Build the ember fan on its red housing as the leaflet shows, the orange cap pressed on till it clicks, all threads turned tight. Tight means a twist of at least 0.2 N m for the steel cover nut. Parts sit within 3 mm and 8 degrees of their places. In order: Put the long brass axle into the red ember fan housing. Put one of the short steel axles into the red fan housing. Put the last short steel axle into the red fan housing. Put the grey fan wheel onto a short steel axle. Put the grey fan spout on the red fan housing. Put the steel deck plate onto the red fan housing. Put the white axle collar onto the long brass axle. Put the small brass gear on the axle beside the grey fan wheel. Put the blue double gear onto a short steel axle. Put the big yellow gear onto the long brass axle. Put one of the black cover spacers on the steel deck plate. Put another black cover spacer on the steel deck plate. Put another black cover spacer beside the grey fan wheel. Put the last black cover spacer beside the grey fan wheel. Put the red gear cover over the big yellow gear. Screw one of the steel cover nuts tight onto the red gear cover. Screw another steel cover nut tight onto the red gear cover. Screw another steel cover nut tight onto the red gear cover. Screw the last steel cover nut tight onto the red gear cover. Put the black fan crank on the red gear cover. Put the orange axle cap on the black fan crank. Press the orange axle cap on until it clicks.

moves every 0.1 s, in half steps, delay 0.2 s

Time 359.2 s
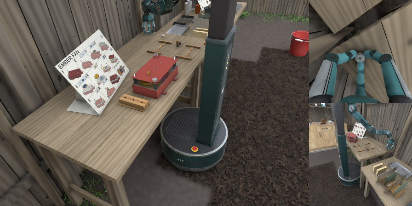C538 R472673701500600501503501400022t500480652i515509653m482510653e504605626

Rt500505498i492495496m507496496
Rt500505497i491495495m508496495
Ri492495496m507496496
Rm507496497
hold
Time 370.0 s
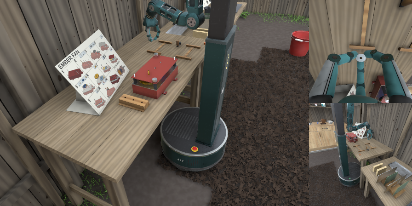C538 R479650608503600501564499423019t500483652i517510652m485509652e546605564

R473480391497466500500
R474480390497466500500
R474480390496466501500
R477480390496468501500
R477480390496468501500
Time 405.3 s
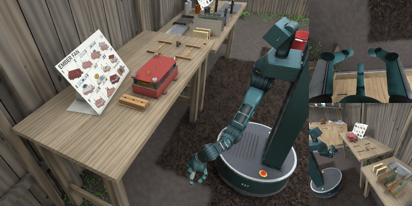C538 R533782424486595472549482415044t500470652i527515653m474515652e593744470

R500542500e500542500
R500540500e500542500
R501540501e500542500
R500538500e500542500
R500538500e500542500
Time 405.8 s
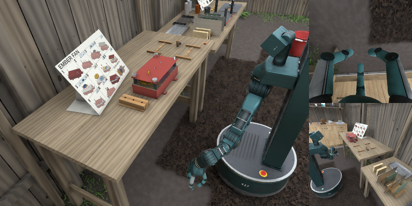C538 R533794424487595472549482415044t500470652i527515653m474515652e593756470

R500534500e499540499
R500530500e499538499
R499522501e499528499
R500514500e500516500
R500506500
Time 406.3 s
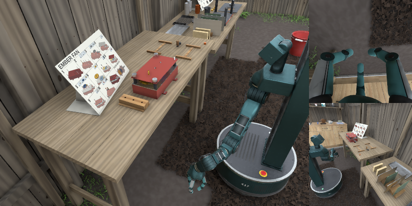C538 R533803424486595472549482415044t500470652i527515653m474515652e593766470

hold
hold
hold
E499495
E495475
E490449
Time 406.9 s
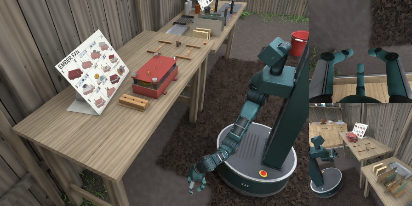C538 R533804424486595472549482415044t500470652i527515653m474515652e593766470

E486430
E486432
E491453
hold
hold
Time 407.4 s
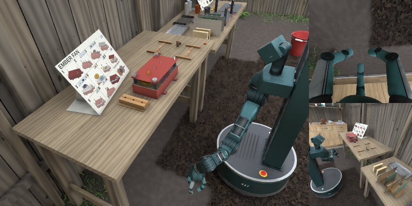C538 R533804424486595472549482415044t500470652i527515653m474515652e593766470

hold
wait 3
E502502
E519510
E548524
E584540
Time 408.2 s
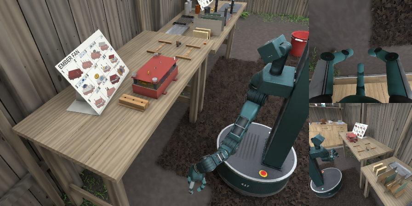C538 R533804424486595472549482415044t500470652i527515653m474515652e593766470

E614555
E632564
E636566
E623560
E598547
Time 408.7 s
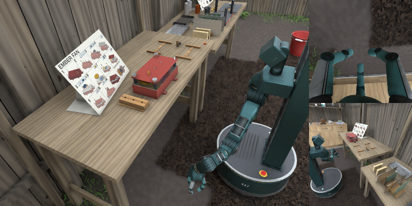C538 R533804424486595472549482415044t500470652i527515653m474515652e593766470

E562529
hold
hold
hold
hold
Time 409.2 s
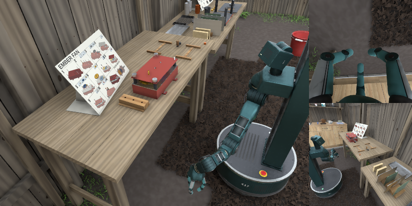C538 R533804424486595472549482415044t500470652i527515653m474515652e593766470

hold
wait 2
R500510500e500510500
R500526500e500526500
R500540500e500540500
R500544500e500544500
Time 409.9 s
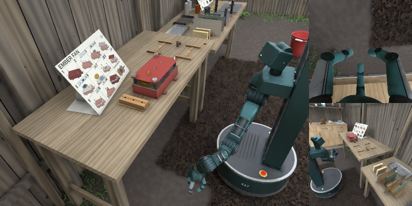C538 R533807424486595472549482415044t500470652i527515653m474515652e593769470

R500540500e500542500
R500530500e500532500
hold
hold
hold
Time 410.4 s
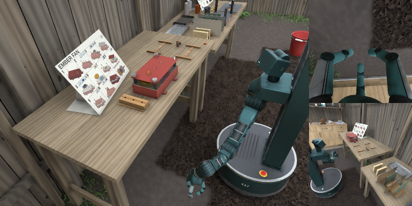C538 R533815424487595472549482415044t500470652i527515653m474515652e593778470

hold
hold
B500500499
B500500489
B500500473
R498500502 B500500454
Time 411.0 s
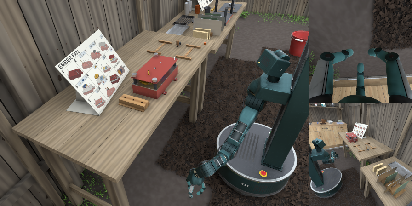C538 R532815425486595472548482414044t500470652i527515653m474515652e592777471

R498500504 B500500441
B500500434
B500500434
B500500439
B500500450
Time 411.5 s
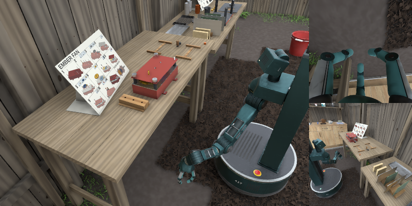C538 R518815452481595475529482406044t500470652i527515653m474515652e586777484

B500500465
R502500498 B500500484
R501500496
hold
hold
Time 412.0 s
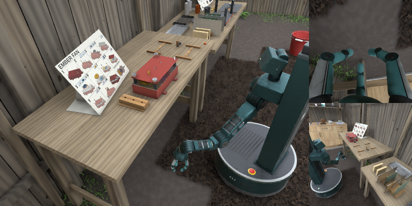C538 R513815467478595478518481403044t500470652i527515653m474515652e584777492

hold
hold
B502500500
B511500500
B525500500
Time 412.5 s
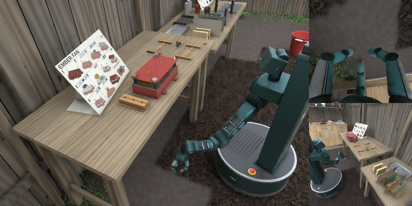C538 R513815467478595478519482404044t500470652i527515653m474515652e584777492

B540500500
B551500499
B558500500
B560500500
B559500500
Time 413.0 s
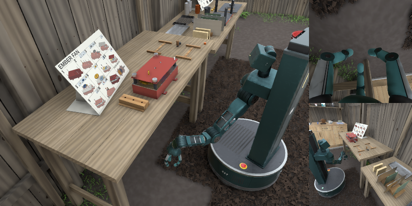C538 R498815482478595478519482403044t500470652i527515653m474515652e570777507

B553500500
B543500500
B531500500
B517500500
hold
